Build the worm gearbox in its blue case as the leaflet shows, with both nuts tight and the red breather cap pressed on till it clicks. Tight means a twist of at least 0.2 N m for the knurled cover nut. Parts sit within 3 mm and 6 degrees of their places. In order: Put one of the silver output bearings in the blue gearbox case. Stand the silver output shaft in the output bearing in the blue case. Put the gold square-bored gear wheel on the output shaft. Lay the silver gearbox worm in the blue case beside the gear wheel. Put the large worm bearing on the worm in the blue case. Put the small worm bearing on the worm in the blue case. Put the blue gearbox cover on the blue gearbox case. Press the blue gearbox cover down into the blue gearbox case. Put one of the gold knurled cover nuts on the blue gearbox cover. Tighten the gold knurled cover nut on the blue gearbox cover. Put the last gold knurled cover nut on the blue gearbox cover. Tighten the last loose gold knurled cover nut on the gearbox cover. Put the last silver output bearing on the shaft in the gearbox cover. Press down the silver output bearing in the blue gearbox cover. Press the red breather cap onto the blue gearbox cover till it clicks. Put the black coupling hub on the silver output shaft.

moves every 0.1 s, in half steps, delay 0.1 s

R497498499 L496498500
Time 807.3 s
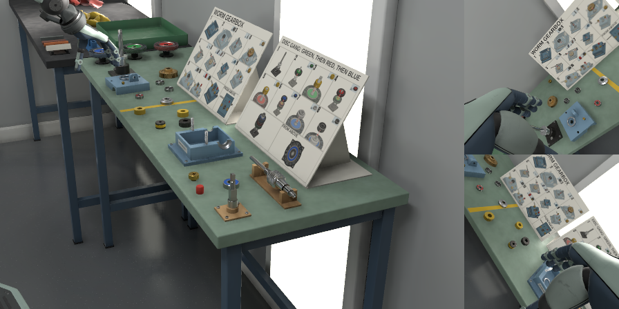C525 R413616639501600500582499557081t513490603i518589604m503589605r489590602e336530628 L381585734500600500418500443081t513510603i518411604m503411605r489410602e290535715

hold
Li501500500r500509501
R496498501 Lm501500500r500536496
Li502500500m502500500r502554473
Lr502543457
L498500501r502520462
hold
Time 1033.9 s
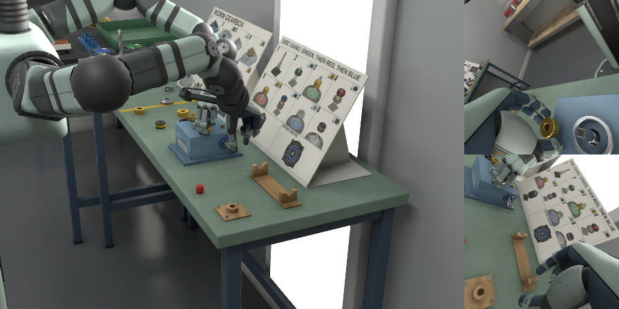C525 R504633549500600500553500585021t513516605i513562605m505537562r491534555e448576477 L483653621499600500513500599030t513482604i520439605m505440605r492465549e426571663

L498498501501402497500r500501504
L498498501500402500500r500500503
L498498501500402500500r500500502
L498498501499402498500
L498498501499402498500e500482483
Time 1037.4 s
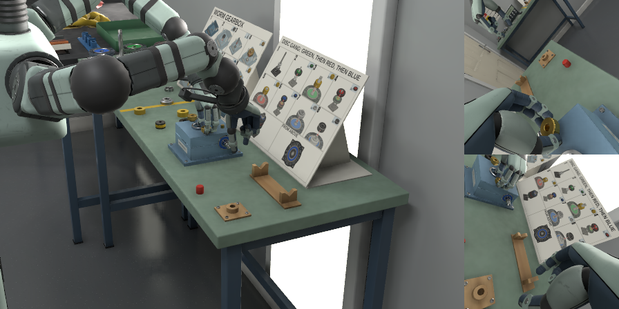C525 R505633549500600500553500585021t513516605i513562605m505537562r491534555e448576477 L483653621500600500467500595019t514477604i521446605m505446605r492464547e421567668

L498498501500600500500
L498498501501600502500
L498498501503600501500
L498498501503596501500t499489497i498508498m500505498
L496498501501580502500t500496499i499503499m500502499
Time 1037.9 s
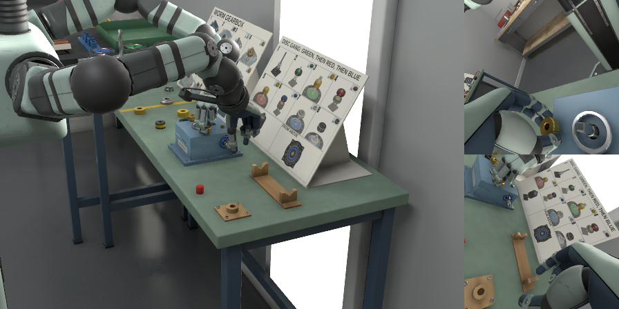C525 R505633549500600500553500585021t513516605i513562605m505537562r491534555e448576477 L484653621500600500556500583019t514476604i521445606m505445605r492464547e433578651

L496498501501560502500t500501500i500501500m500501500
L496498501502538499500t500501500i501500500m500499500
L496498501502516499500t500501500i500500499
L496498501500486500500t500501500i500499500m500499500
L496498501500456500500t500503500i499497500m500498500
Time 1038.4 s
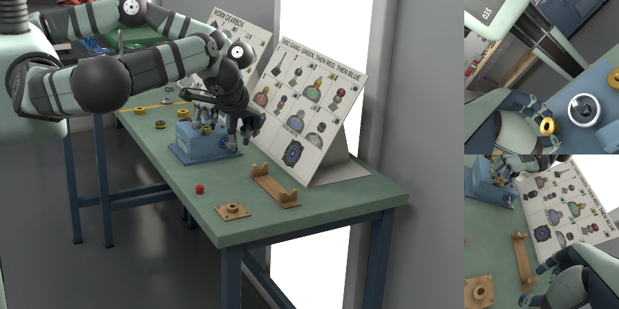C525 R505633549500600500553500585021t513516605i513562605m505537562r491534555e448576477 L484653620500600500575500566022t514478604i521443605m505443605r492464547e435582646

L496498501500428500500t500504500i500496500m500496500
L496498500500408500500t500503500
L496498500500402500500i500498500m500499500r500501502e460460574
L496498500500402500500t499501500i499500500r500501504
L496498501500402500500r500501504
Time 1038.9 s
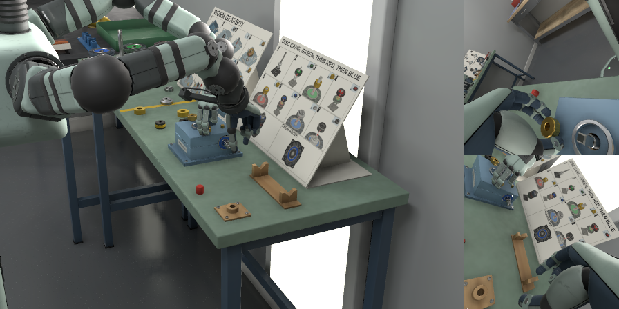C525 R504633549500600500553500585021t513516605i513562605m505537562r491534555e448576477 L483653621500600501504499600029t514481604i521439606m505440605r492465549e426571663

L498496501499402498500r500501505
L500498500499402498500r500501504
L498498501499402498500r500501504
L498498501499402498500r500500502
L498498501500402500500
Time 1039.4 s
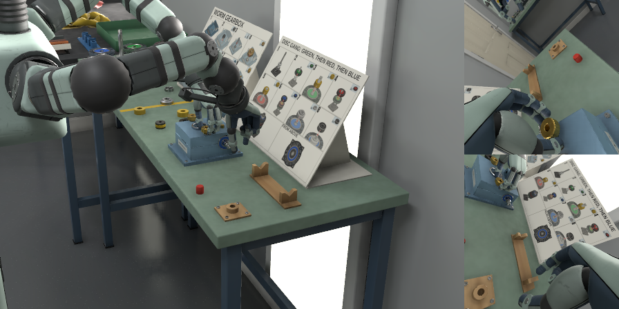C525 R504633549500600500553500585021t513516605i513562605m505537562r491534555e448576477 L483653621500600500422500563030t513482604i520439606m505440605r492466555e417564671

L498500501500402500500e516480457
L500498500500400500500
L500500500500400500500
L499498498500400500500
L497498499502400499500
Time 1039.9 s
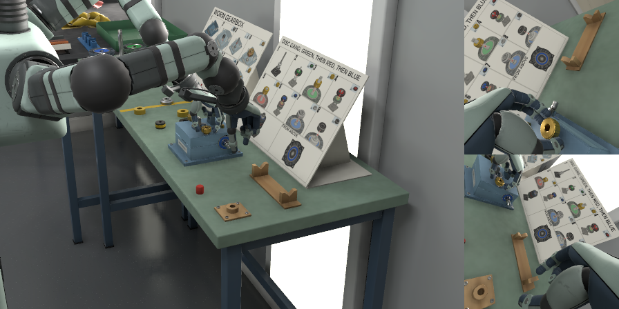C525 R505633549500600500553500585021t513516605i513562605m505537562r491534555e448576477 L483653621499600500403499476030t513482604i520439606m505440605r492466555e424559652

L498500501502404499500t499499500i500503500m500502500
L496500501500420500500t499496500i500506500m500505500
L496500501500440500500m500505500
L496500501500462500500t500496500i500505500m500505500
L496500501500478500500t501498500i499501500m500501500
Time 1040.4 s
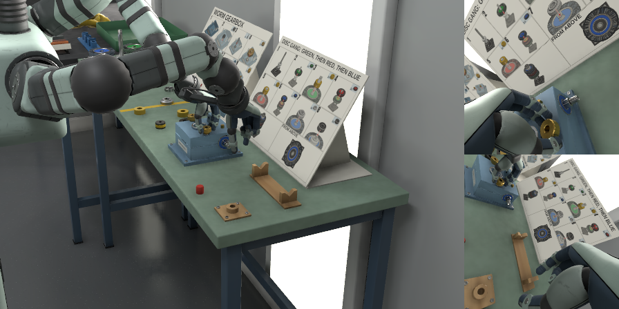C525 R505633549500600500553500585021t513516605i513562605m505537562r491534555e448576477 L483653621500600500437500422022t512479604i520445606m505444605r492466555e430563633

Lt501493499i499503499m500502499r500500499
Lt502487497i499506498m499505498r500500497
Lt502485496i499507498m499506497
Lt502484496i499508498m500508497
L498498501500504500500t501488497i499507498m500506498r500500498
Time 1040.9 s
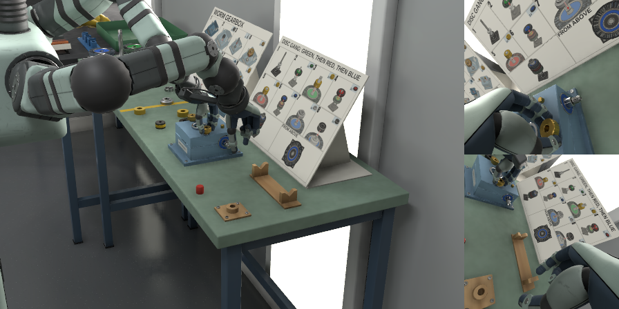C525 R504633549500600500553500585021t513516605i513562605m505537562r491534555e448576477 L483653621500600500440500420019t512478604i520446605m505445605r492466552e430564632

L498498501500522500500r500500498e497498520
L496498501500546500500r500500498
L497500503500572500500r500500498
L499500503499590498500
L498498501499598498500t500487496r500499498
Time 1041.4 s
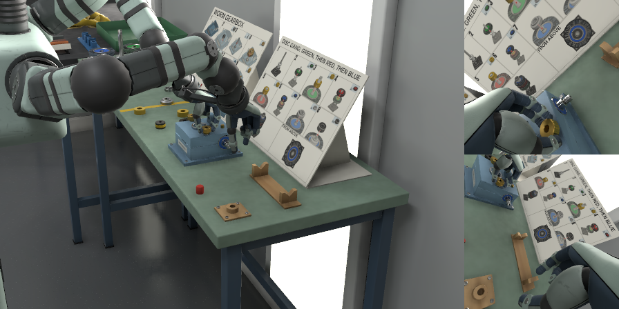C525 R504633549500600500553500585021t513516605i513562605m505537562r491534555e448576477 L483653621500600500409500459019t513478604i520446605m505446605r492466549e426560646

L498498501500600500500t500485496i499507498m500506498
L498498501500600500500t500484495i499508498
L498498501497600499500t500483495m500507498r500499499e471528591
L498498501497600499500
L499498503499600498500m500507497r500499499
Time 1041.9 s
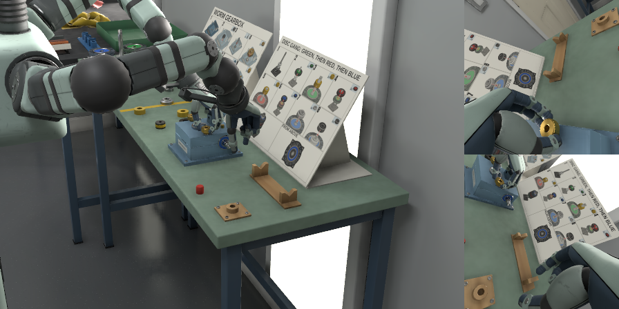C525 R504633549500600500553500585021t513516605i513562605m505537562r491534555e448576477 L483653621500600500412500548019t513477604i520446605m505446605r492465548e418563669

L499498503499600498500
L500498500500600500500
L501498502500600500500
L499500503500600500500
L499500503500600500500t498484495i498509497
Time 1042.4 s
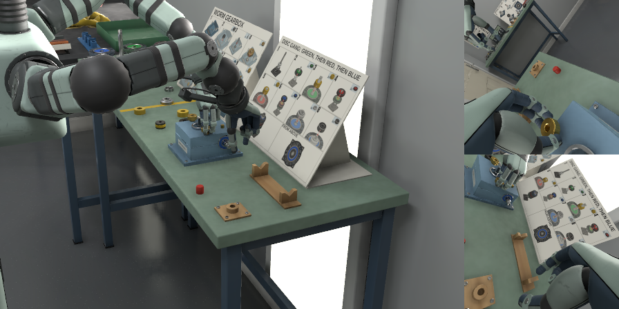C525 R504633549500600500553500585021t513516605i513562605m505537562r491534555e448576477 L483653621501600500486500599018t514477604i521446606m505446605r492464547e423569666

L499500503500598500500
L498500501501598502500
L498500501503596501500t498488497i499507498m500505498
L498498501502580499500t500496499i500503499m500502499
L498498501500560500500t500501500i500499500m500501500
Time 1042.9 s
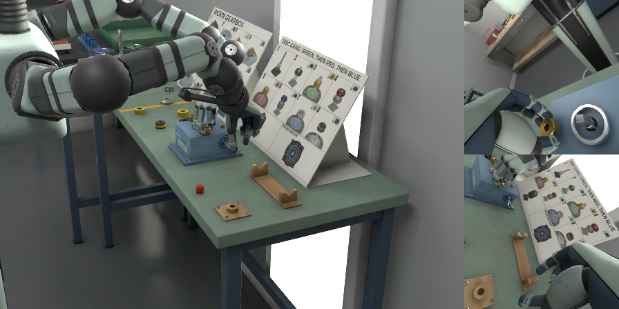C525 R505633549500600500553500585021t513516605i513562605m505537562r491534555e448576477 L483653620500600499566500575019t513477604i521445606m505445605r492464547e434579648

L499498503501538502500t500501500m500500499
L497500503503516501500t500501500m500499500
L494500502502486499500t500501500i499500500
L494498502500456500500t500503500i500498500m500497500
L496498501500428500500t500504500i500496500m500496500
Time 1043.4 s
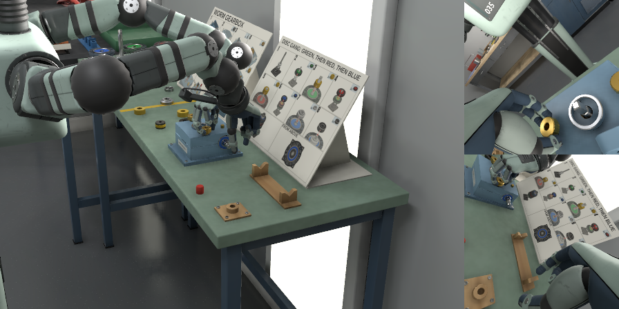C525 R505633549500600500553500585021t513516605i513562605m505537562r491534555e448576477 L484653621500600500568500574024t513479604i520442606m505443605r492464547e435580648

L498498501500410500500
L496498501500402500500r500501502e459462576
L496498500499402498500r500502505
L496496501499402498500t499500500r500502505
L498496501500402500500i499501499r500501505
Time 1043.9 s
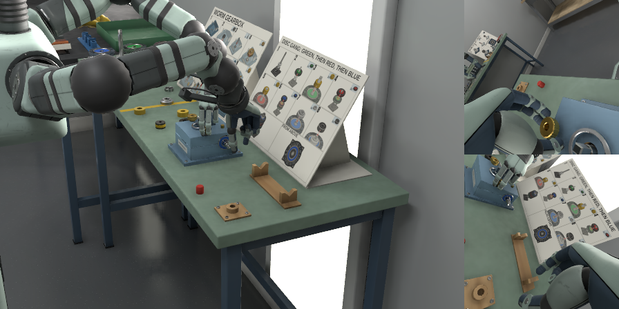C525 R504633549500600500553500585021t513516605i513562605m505537562r491534555e448576477 L483653621500600500485500599030t513482604i520439606m505440605r492466551e423570667

L500498500500402500500r500500504
L500498500499402498500
L498498501499400498500
L498500501500400500500e500482483
L498500501500402500500
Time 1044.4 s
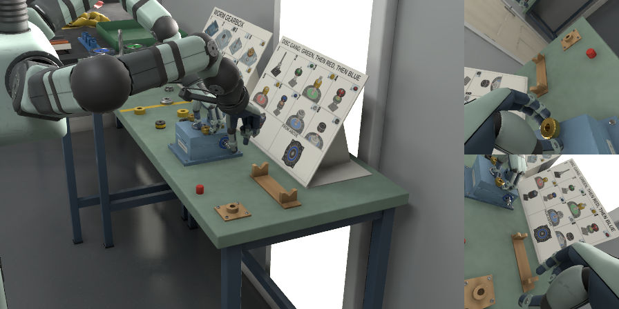C525 R504633549500600500553500585021t513516605i513562605m505537562r491534555e448576477 L483653621499600500412499547029t513482604i520440605m505440605r492466555e418564670

L498500501500402500500
L499498498502402499500
L499498498502400499500
L498498501500400500500
L498498501500404500500t500499500m500502500
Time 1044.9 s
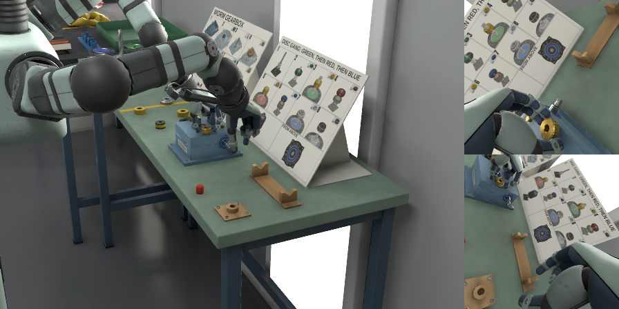C525 R505633549500600500553500585021t513516605i513562605m505537562r491534555e448576477 L483653621500600500409500459029t513482604i520440605m505440605r492466555e426560647

L496500501500420500500t500496500i500504500m500505500
L496500501500440500500t500496500
L496500501500462500500t500496500m500505500
L497500499502478499500t500501500i500503500
Li500503501
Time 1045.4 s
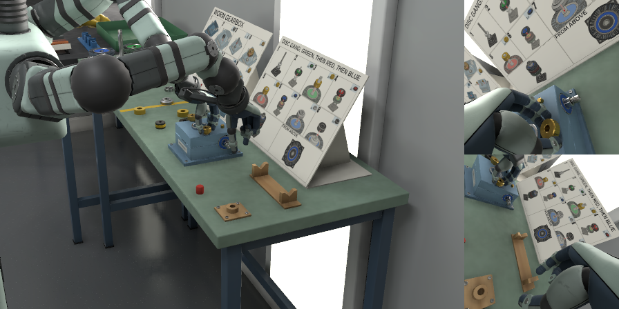C525 R504633549500600500553500585021t513516605i513562605m505537562r491534555e448576477 L483653621500600500440500420022t512479605i520444605m505445606r492466555e430564633

L498500501500498500500t501494499i500501500m500502499
Lt501488498i500503499m500505498r500500498
Lt502487497i500503498m500506497
L496498501500504500500t501489498m500505498r500500498
L498498501500522500500t501489497r500500498e499498524
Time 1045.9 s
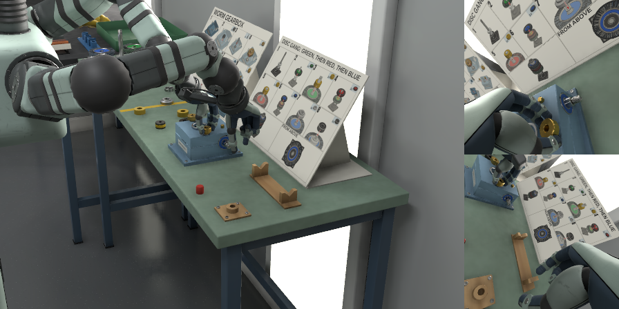C525 R504633549500600500553500585021t513516605i513562605m505537562r491534555e448576477 L483653621500600500440500420020t512478604i520445605m505445605r492466553e430564632

L499498503500546500500i499504499m500506498r500500498
L499500503500572500500r500500498
L499498503500590500500r500500498
L498498501497598499500t500487496i499504499r500500498
L498498501497600499500t500485496i499505499m500507497r500500498
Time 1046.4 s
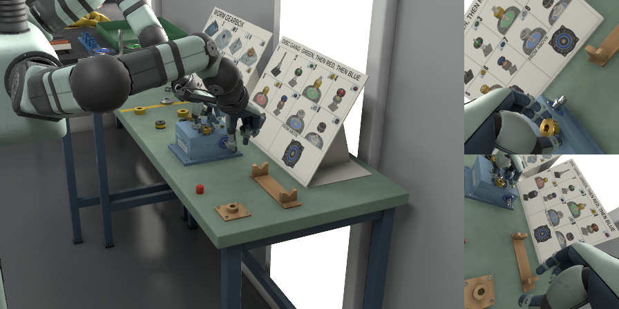C525 R504633549500600500553500585021t513516605i513562605m505537562r491534555e448576477 L483653621499600500403499476019t513477604i520445604m505446605r492466550e424560652

L499498503499600498500r500499498
L498498501499600498500r500499498
L500498500499600498500e480532564
L501498502500600500500
L499496503500600500500t498485495r500499499
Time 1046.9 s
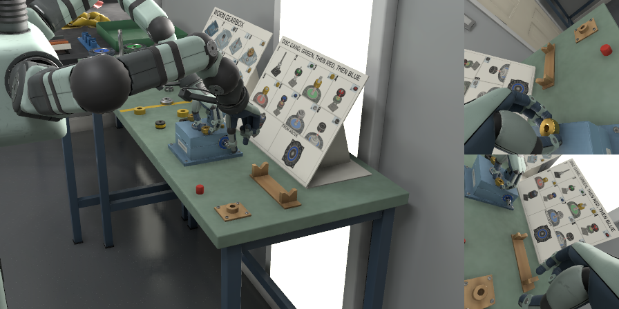C525 R504633549500600500553500585021t513516605i513562605m505537562r491534555e448576477 L483653621500600501422499563019t514477604i519445605m505446605r492465548e417565671

L498498501499600498500
L500498500497600499500
L499498503500600500500
L498498501500600500500
L498498501500600500500
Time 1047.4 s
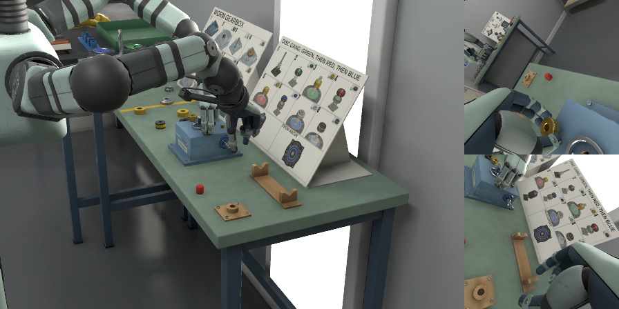C525 R504633549500600500553500585021t513516605i513562605m505537562r491534555e448576477 L483653621500600500504500600019t514476604i519444605m505446605r492464547e426571663

L498498501500600500500t497486496i499507498
L498498501502596499500t497490497i500505499m500506498
L498498501503580501500t499497499i500502499m500502499
L498496501503560501500t500501500i499500500m500500499
L498498501500538500500i499499500m500499500
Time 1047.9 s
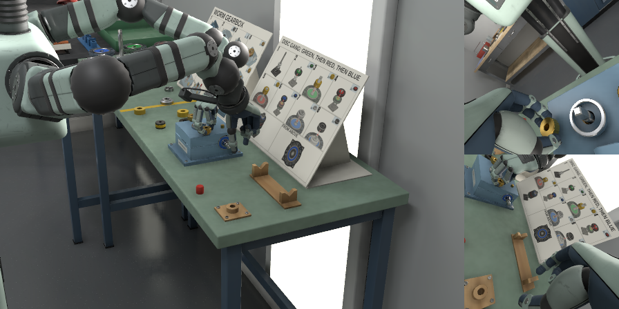C525 R505633549500600500553500585021t513516605i513562605m505537562r491534555e448576477 L484653620500600500573500568020t514477604i520443605m505445605r492464547e435581646

L496498501500518500500t500501500
L495498504502486499500t500501500i500499500m500499500
L496498501502456499500t500503500i500498500m500497500
L496498501500428500500i500497500m500497500
L496500501498410501500
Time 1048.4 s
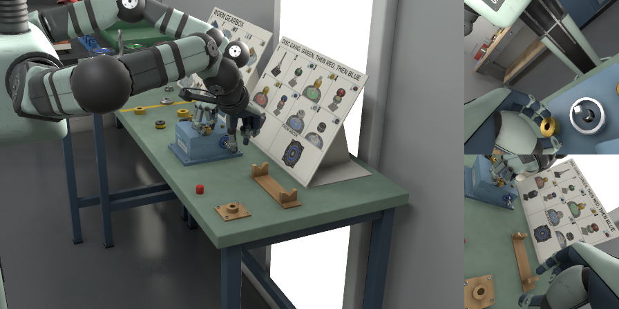C525 R505633549500600500553500585021t513516605i513562605m505537562r491534555e448576477 L484653620500600500555500583026t514480604i519440605m505442605r492464547e433578651

L496498501498402501500t500502500i500499500m500498500r500501503
L496496501500402500500t499501500r500501504e454470576
L497496499499402498500t499501500m501499500r500501504
L498498501499402498500r500501505
L498498501500402500500r500501504
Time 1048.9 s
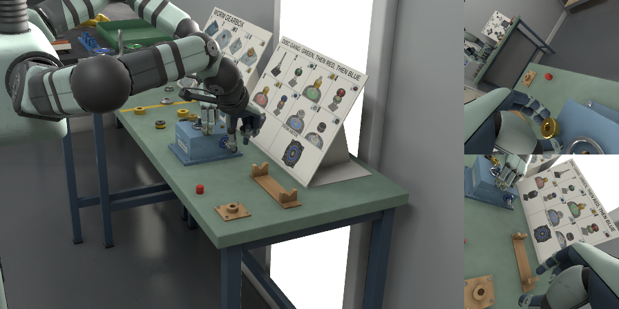C525 R504633549500600500553500585021t513516605i513562605m505537562r491534555e448576477 L483653621500600500467500594029t513481604i519439605m505440605r492465552e421569670

L498498501500402500500r500501504
L498498501499402498500
L498498501500402500500
L498500501500402500500
L500500500500400500500e530482434
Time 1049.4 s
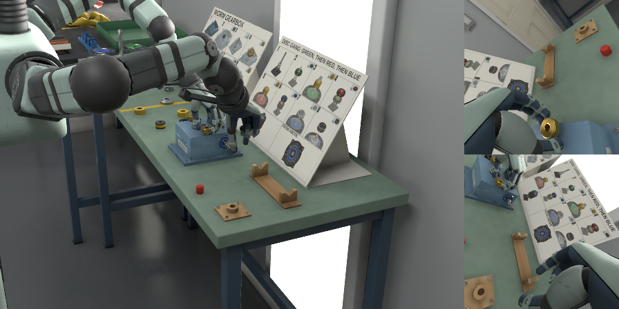C525 R504633549500600500553500585021t513516605i513562605m505537562r491534555e448576477 L483653621499600500405499531029t513481604i519439605m506440605r492466556e418562667

L500498500502400499500
L497500499502400499500
L497500499500400500500
L498498501500404500500i501501500m500502500
L498500501500420500500t500497500i501505500m500505500
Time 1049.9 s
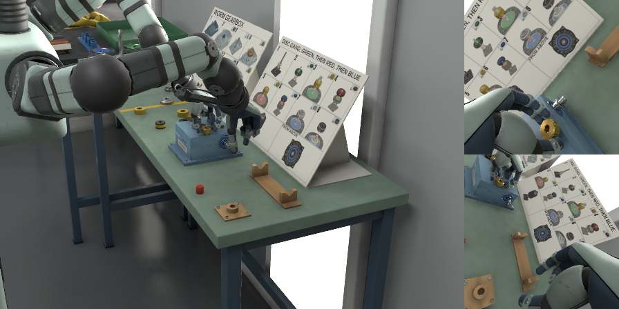C525 R505633549500600500553500585021t513516605i513562605m505537562r491534555e448576477 L484653621500600500417500444029t513481604i520439605m506440605r492466556e428561642

L496500501500440500500
L496500501500462500500t500497501i500505500m500505500
L496500501500478500500t500501500i499500500m499500500
Lt500495499i499502499m500502499r500500499
Lt501491498i499503499m500503498r500500497
